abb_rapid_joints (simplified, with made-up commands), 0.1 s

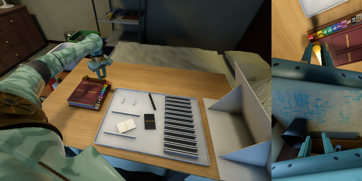R joints -21 18 -14 47 128 27 -72, 23 -443 456, 10 -41 -91, 79 59 -18, 30. L joints 44 65 -32 70 103 -109 113, 459 573 880, 0 1 -100, -99 11 0, 24. Torso joints 324. Base. Head 39 46. Camera 134 51 1361, 54 44 -72, 63 -78 0
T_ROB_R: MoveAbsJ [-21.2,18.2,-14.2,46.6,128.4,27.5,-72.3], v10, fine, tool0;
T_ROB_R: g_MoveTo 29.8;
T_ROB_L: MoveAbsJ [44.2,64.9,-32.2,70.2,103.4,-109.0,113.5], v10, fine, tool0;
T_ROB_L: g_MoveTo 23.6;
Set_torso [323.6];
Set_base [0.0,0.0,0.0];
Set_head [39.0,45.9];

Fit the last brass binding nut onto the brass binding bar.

T_ROB_L: MoveAbsJ [46.0,65.7,-33.6,67.9,104.3,-109.0,133.7], v100, fine, tool0;
T_ROB_L: g_MoveTo 0.0;
Set_head [38.9,46.0];
